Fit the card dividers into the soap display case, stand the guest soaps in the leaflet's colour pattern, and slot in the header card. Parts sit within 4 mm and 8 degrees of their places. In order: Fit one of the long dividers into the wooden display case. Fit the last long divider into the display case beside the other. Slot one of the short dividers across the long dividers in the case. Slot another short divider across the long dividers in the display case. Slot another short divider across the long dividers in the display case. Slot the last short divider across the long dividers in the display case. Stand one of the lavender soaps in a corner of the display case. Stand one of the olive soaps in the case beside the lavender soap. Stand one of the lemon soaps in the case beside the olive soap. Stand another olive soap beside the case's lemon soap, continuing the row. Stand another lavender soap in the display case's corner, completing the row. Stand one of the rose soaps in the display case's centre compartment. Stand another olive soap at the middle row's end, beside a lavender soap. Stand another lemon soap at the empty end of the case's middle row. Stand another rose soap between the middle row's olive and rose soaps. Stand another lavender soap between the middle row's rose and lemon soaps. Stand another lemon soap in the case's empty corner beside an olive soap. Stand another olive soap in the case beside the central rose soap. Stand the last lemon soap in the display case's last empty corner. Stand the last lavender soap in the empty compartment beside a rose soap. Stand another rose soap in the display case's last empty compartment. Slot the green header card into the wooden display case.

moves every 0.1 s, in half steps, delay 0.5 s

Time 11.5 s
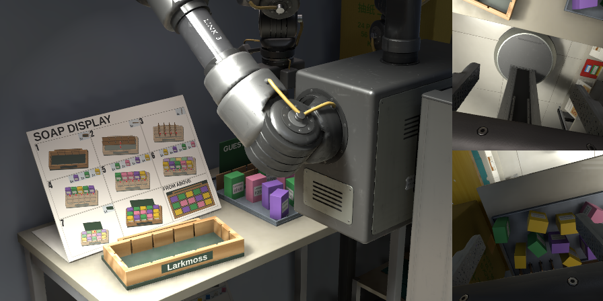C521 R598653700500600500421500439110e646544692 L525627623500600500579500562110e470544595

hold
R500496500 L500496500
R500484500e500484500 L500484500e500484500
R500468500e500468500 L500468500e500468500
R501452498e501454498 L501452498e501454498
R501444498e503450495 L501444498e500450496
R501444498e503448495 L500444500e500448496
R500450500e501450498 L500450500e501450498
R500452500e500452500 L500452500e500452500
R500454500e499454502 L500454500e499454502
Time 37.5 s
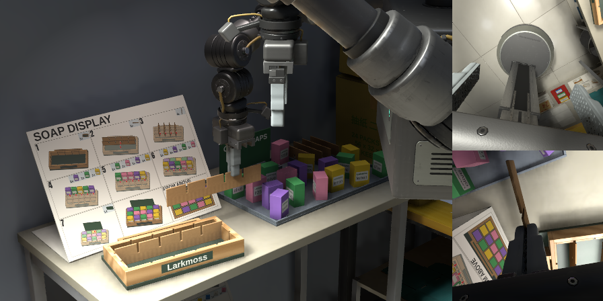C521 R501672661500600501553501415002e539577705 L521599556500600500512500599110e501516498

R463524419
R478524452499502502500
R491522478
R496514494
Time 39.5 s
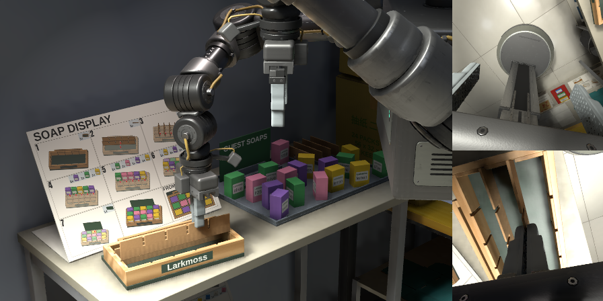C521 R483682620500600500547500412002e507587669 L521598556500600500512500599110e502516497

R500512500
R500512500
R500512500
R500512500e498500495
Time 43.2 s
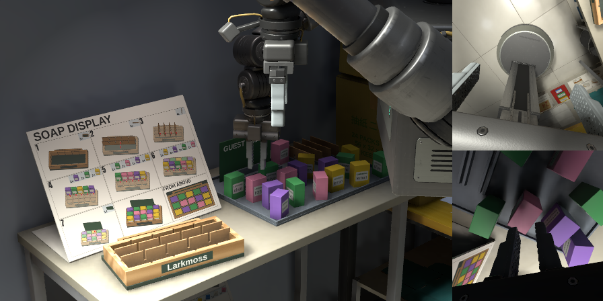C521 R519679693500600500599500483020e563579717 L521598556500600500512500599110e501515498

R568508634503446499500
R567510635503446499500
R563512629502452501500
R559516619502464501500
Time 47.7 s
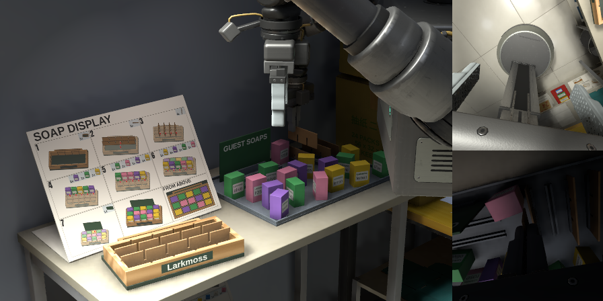C521 R544676749500600501579500561002e591579721 L521598556500600500512500599110e501515498

R425498372500504500500
R423498373500504500500
R421500372498506499500
R421502377498506499500
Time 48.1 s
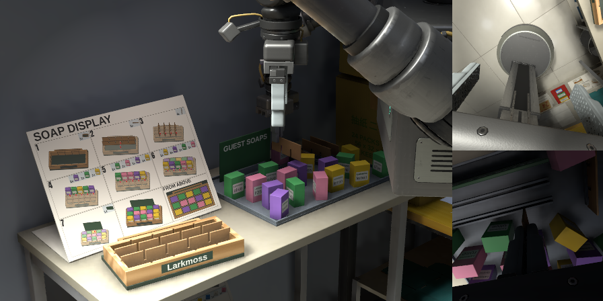C521 R531675724500600500581500559002e587579720 L521598556500600500512500599110e501515498

R416500378
R413500379500504500500e374502443
R410500380500504500500e375502432
R410498382500506500500e381504424
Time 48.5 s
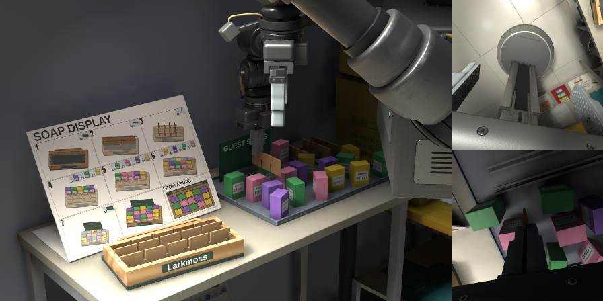C521 R517675699500600501582500557002e570578718 L521598556500600500512500599110e501516498

R407498383e390506415
R406500385499504502500e395506409 Le496494503
R404500389499504502500e401506400
R404502390499504502500e408510395
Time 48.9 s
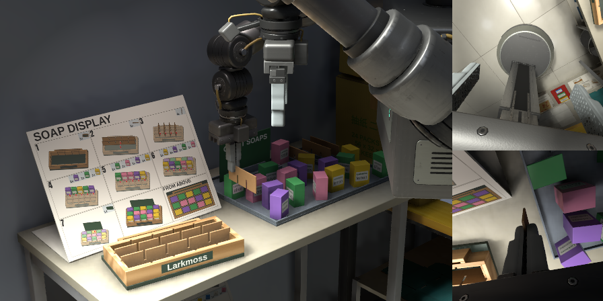C521 R501675676500600500584500554002e548579710 L521599556500600500512500599110e501516498

R399496391499504502500e411504383
R399500391502504501500e421508372
R398502392502504501500e430510363
R404508399501504503500e442516364
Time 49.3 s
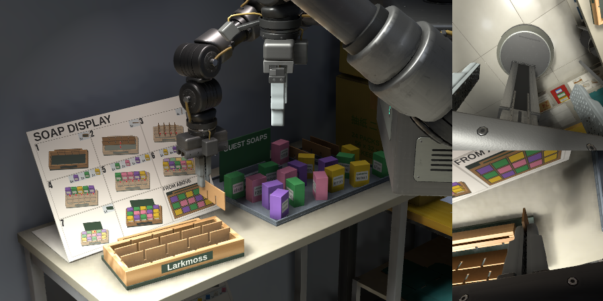C521 R481676651500600500586500551002e521581689 L521599556500600500512500599110e501516498

R418510417
R437516437
R462518464
R482520483
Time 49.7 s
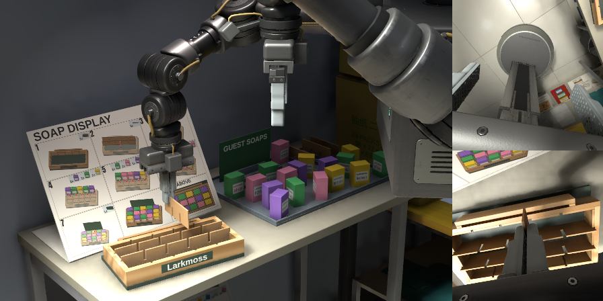C521 R464675633501600500587499549002e508581672 L521598556500600500512500599110e501515498

hold
R499506502
hold
hold
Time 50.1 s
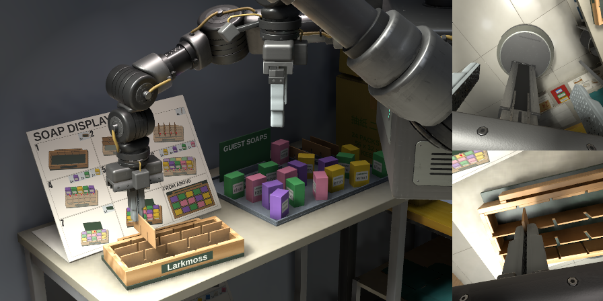C521 R449678617500600500588500548002e498585644 L521598556500600500512500599110e502516498

hold
R501500498
R503502499
hold
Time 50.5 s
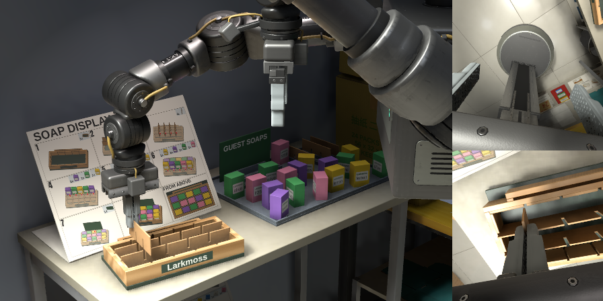C521 R448680616500600500588500547002e498587643 L521598556500600500512500599110e501516497

hold
R500502500
R500508500
R501512498
R501514498
R500512500
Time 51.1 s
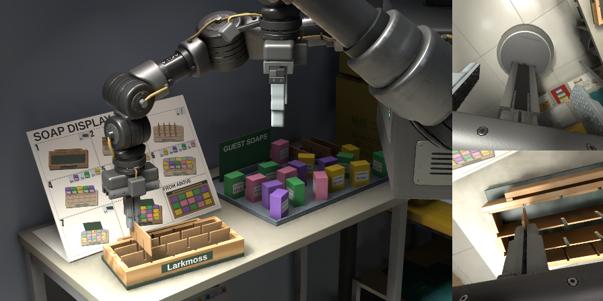C521 R449680616500600500588500548002e498587643 L521598556500600500512500599110e501516497

R499512502
R500512500
R500512500
R500512500502500501500
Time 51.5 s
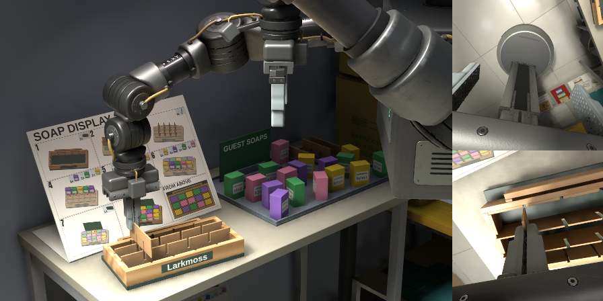C521 R449682616500600500588500547002e498588643 L521598556500600500512500599110e501516497

R500512500
R501514498
R500514500
R502514501
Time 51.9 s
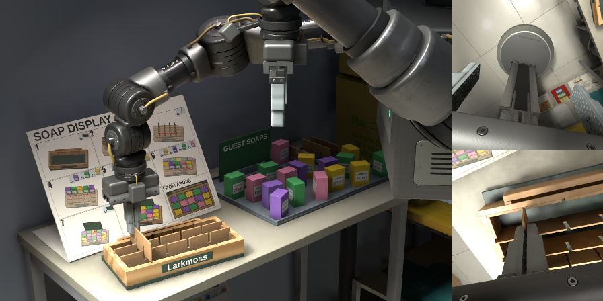C521 R448684616500600500588500547002e498589642 L521598556500600500512500599110e501516497

R500512500
R500512500
R500512500
R500512500
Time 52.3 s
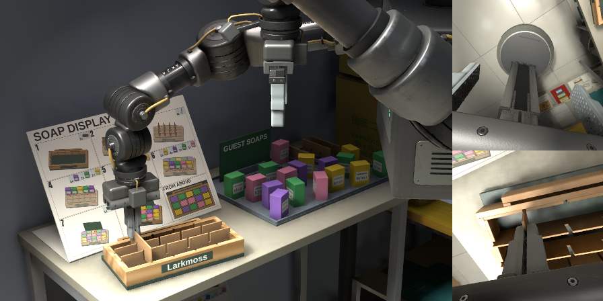C521 R448687616499600501588500548002e498591641 L521598556500600500512500599110e501516497

R500512500
R500512500
R500510500
hold
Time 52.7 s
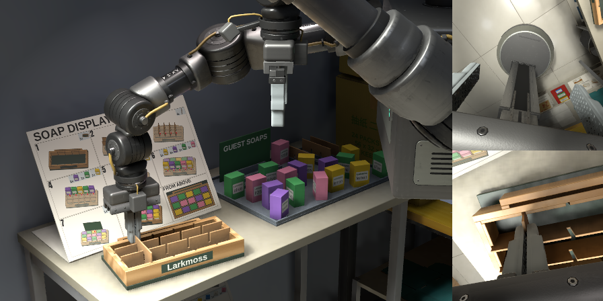C521 R448690616499600501588500547002e499593640 L521598556500600500512500599110e501516497

hold
hold
R500502500500500500518
hold
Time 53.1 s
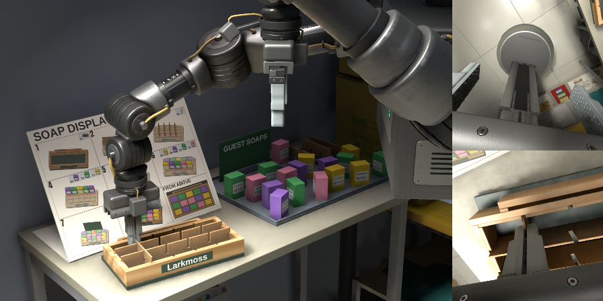C521 R448692616499600501588500547002e499595638 L521598556500600500512500599110e501516497

hold
hold
hold
hold
R500490500
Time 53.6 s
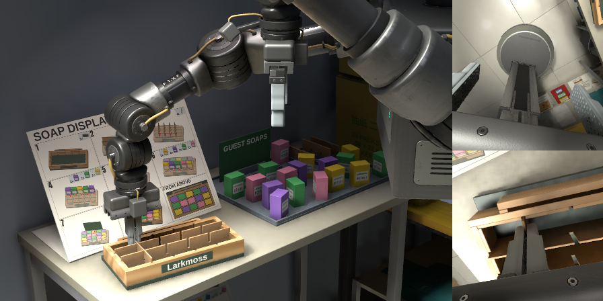C521 R448692616500600500588500547002e499595639 L521598556500600500512500599110e501516497

R500476500
R505456504
R514440513
R535436534
R559444559
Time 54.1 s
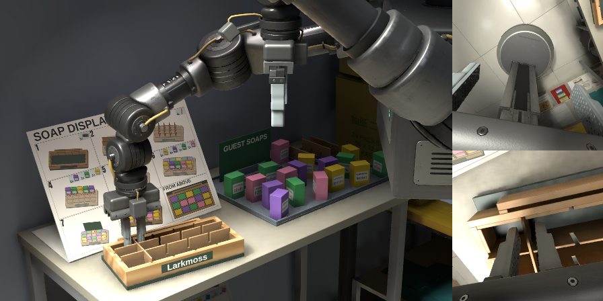C521 R448692616500600500588500547020e499595638 L521598556500600500512500599110e501516497

R581462582e540462631
R595482598499498497500
R604496607499496497500
R605504609499494497500
